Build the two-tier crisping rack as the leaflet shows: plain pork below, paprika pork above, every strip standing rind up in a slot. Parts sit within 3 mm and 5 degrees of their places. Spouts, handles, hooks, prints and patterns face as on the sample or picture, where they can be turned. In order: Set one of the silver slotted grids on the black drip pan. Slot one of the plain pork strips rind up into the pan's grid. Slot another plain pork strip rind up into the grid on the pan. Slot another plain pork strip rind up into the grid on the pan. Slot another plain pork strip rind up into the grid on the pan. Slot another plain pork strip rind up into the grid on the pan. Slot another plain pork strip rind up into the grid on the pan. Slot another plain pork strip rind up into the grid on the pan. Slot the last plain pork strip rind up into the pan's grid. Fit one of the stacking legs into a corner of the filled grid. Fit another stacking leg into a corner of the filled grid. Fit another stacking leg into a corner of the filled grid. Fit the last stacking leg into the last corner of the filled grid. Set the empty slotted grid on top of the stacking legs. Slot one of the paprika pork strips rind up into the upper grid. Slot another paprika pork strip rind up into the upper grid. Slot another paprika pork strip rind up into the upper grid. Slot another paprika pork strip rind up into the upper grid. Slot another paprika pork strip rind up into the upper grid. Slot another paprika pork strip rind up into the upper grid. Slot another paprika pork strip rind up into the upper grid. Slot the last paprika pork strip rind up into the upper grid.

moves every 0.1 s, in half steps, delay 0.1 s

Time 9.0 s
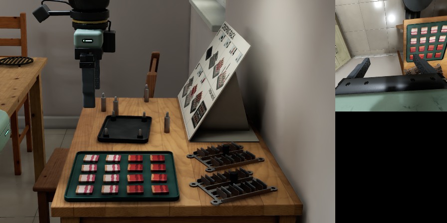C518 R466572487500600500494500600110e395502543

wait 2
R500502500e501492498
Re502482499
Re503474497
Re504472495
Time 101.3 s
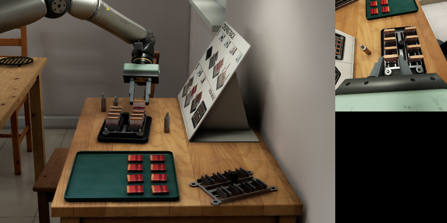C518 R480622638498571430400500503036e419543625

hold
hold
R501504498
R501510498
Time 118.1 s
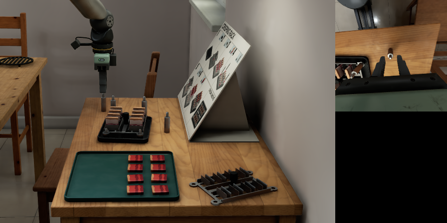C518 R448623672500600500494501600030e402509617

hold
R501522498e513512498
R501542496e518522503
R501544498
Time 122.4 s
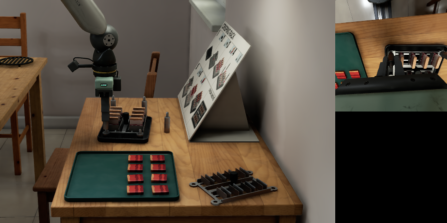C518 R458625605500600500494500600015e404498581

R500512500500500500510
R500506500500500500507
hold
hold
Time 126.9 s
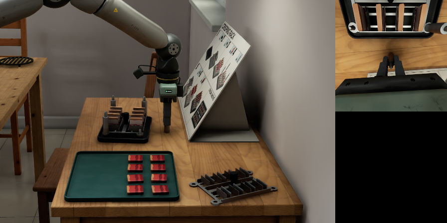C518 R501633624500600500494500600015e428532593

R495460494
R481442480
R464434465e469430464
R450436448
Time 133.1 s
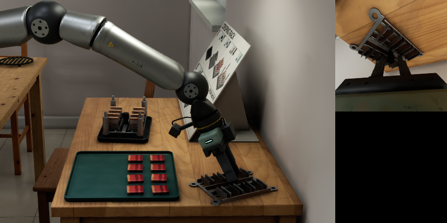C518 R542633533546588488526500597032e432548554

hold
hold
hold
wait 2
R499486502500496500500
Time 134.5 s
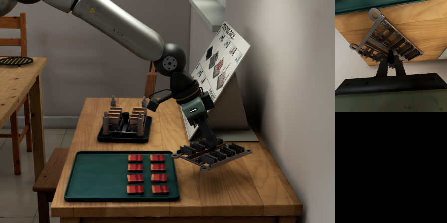C518 R528618551547588501497500600016e421522552

R437474582502480501500
R436476584500482500500
R434478585499480502500
R434480583499480502500
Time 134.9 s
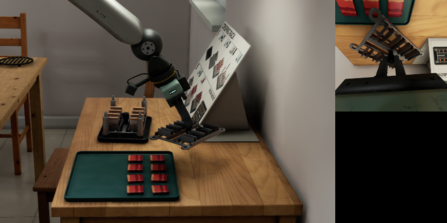C518 R514612570547588509481500598016e413509556

R437482582500482500500
R436484585500482500500
R434486583500482500500
R435488581502480501500
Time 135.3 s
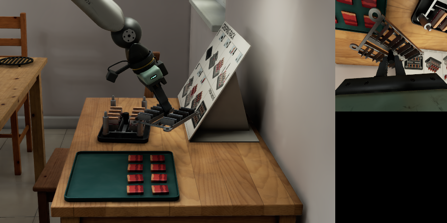C518 R499608589545588515467501594016e405500562

R434490585502478501500
R434492583500478500500
R436494584500476500500
R440500578499476502500
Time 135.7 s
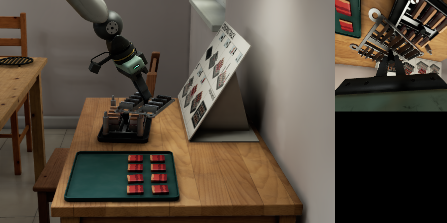C518 R485606607542588522452500588016e399494567

R448504566500476500500
R463504550500480500500
R478502527500486500500
R490502514502492501500
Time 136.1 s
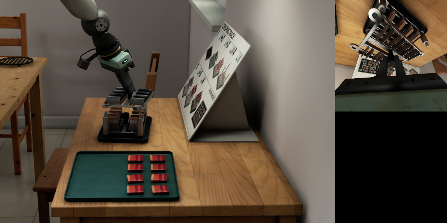C518 R474607622537588529438501578016e397492570

hold
hold
hold
hold
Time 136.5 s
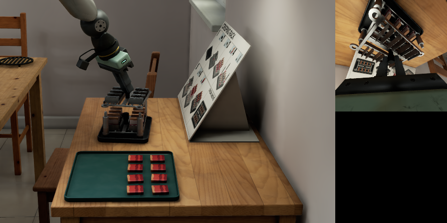C518 R472607624536588531435500576016e398493569

R497504503500494500500
R494508507500490500500
R494512507500488500500
R493514508500490500500
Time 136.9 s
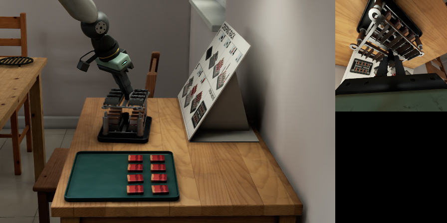C518 R472608624534588532432500573016e399494568

R495514503500494500500
R498514501
R500512500
R500512500
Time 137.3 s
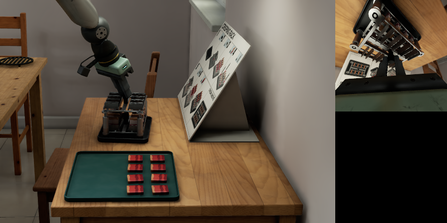C518 R471612625532588534428500570016e401496567

R500512500
R500512500500500500515
hold
hold
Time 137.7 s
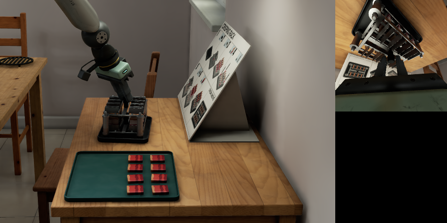C518 R471615626532588534428500570031e403497568

hold
R500502500
hold
hold
hold
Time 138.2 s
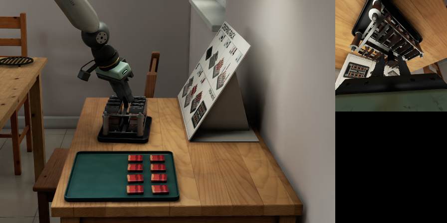C518 R471615625533588534428500570031e403497568

R500478500
R501460498501502498500
R501466484506514493500
R506486466509526490509
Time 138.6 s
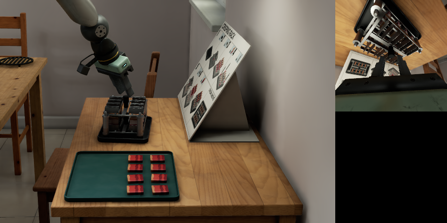C518 R471610625535588534430500571031e400495567

R510500436510532488500
R513510412508532488500
R516520396505532489500
R517526392503530490500
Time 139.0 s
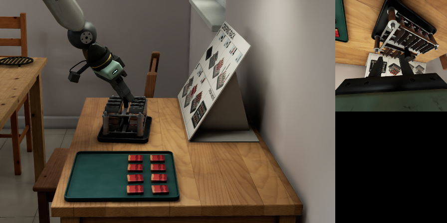C518 R473610609550582529449500586040e395491567

R519532393500528492500
R517538392500530492500
R515544398501530490500
R513548404501530488500
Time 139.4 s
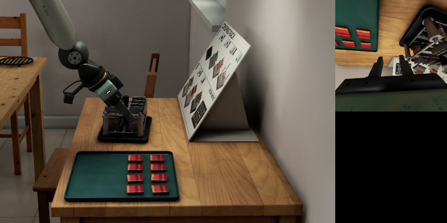C518 R477618585561578518470502595040e397493563

R513552418503530488500
R509552440505530491500
R506542466504524493500
R502528486502514494500
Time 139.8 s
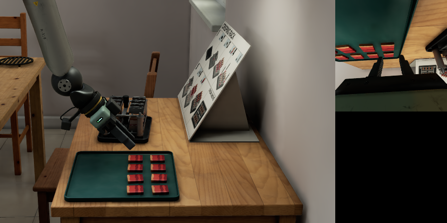C518 R479628570568573507490501599040e406501560

R501514496501508496500
hold
hold
hold
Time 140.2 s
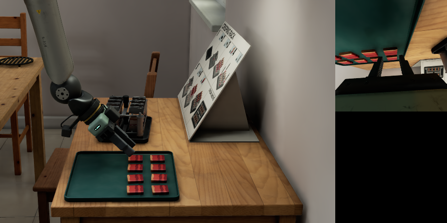C518 R479632568571571502497500600040e410505561

R500510500
R500518500500498500500
R502520501
R500516500
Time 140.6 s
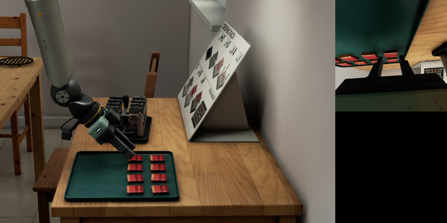C518 R479635568571571503496500600040e411506561

R500512500
R500508500
hold
hold
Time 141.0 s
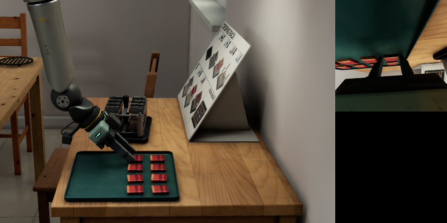C518 R480637568571571503496500600040e413509560

R500500500500500500497
R500500500500500500496
hold
R500500500500500500497
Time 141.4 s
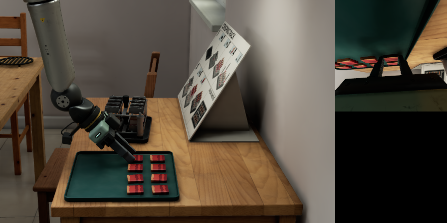C518 R480637568571571503496500600036e413509560

hold
hold
R500500500500500500496
R500500500500500500509
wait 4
R500490500497496503500
R499478502494492507500
R496470505490486514500
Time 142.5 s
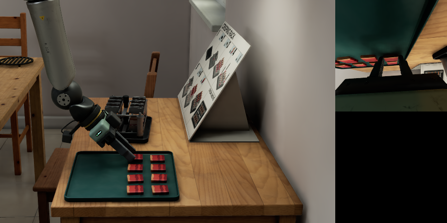C518 R480635568570572503494501600036e413508561

R496468507484482518500
R495466511483478522500
R493466519483476522500
R492466521481476522500
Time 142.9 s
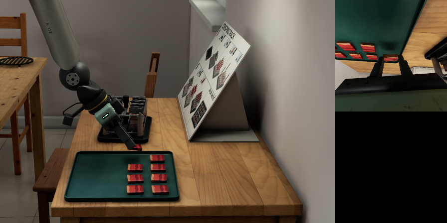C518 R479628571558581504478510597036e406500565

R490466526481476522500
R487468530481476522500
R487470532482476520500
R487470536482476520500
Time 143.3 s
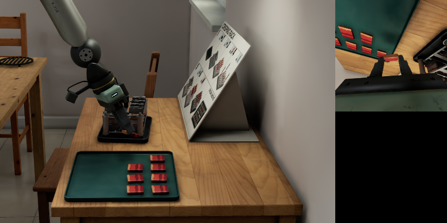C518 R476621577543590502458518589036e400494572

R487470538479476521500
R484472539479476521500
R484476541479478521500
R484476541480478519500
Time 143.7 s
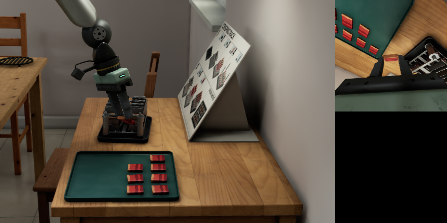C518 R473615584530595495441523578036e396491580

R483476543480476519500
R483478543480476519500
R483482543478478519500
R483486543478478519500
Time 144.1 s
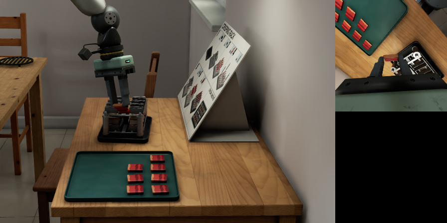C518 R470610593518597484425523562036e395491587

R484486541478478519500
R485490537476478518500
R485492537476478518500
R486494535476480518500
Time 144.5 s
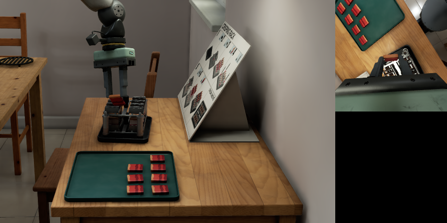C518 R466607602508595469413521544036e396494595

R489496532474480517500
R490500528474480517500
R490502526474480517500
R490506520474480517500
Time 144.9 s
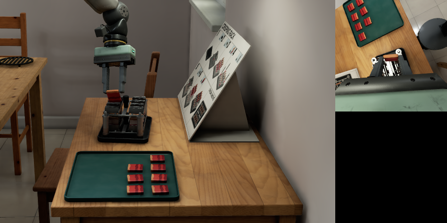C518 R463606610500587450404514524036e399499604

R493510517474480517500
R497510512477482516500
R498510508480486513500
R497510503483488510500
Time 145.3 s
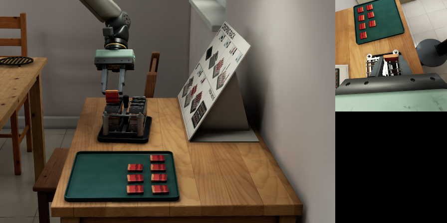C518 R462608614498576435400504508036e403506612

R498508501488492507500
R500504500
hold
R500500500500500500500
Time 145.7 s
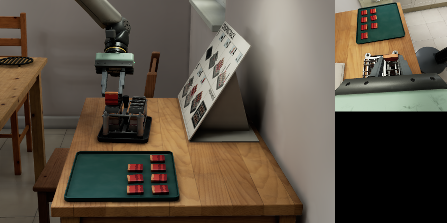C518 R461609614498571429400500503036e405510616

hold
R500502500
R500506500
R500510500500502500500
R500516500
R500520500
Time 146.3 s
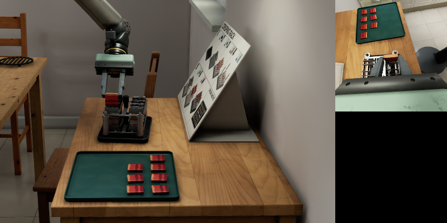C518 R461610614498571429400500503036e405511616

R500518500
R500514500500500500510
R500508500500500500504
hold
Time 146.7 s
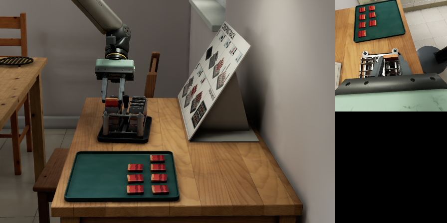C518 R461614614498571429400500504045e407513617

hold
hold
R500500500500500500497
hold
R500500500500500500497
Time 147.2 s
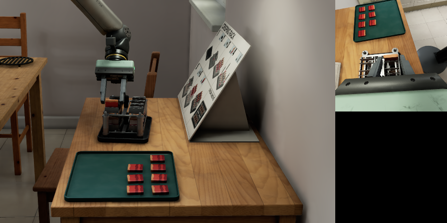C518 R461614614498571429400500504043e407513617

hold
hold
R500480500
R500460500502502499500
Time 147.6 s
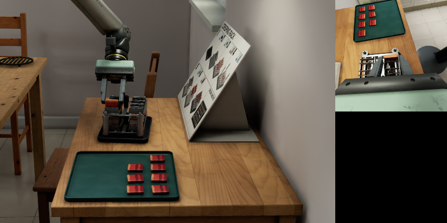C518 R461614614498571429400500504040e407513617

R499464498509508490500
R502480494518514482500
R504488487523518479500
R506490481523520478500
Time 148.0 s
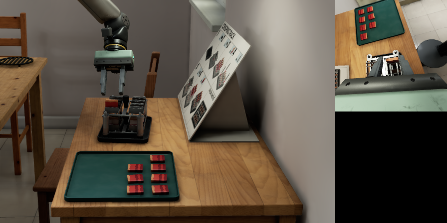C518 R462607613500577436401509512040e403507613

R510494474523520478500
R511498470523520479500
R511502464523520479500
R512504460523522478500
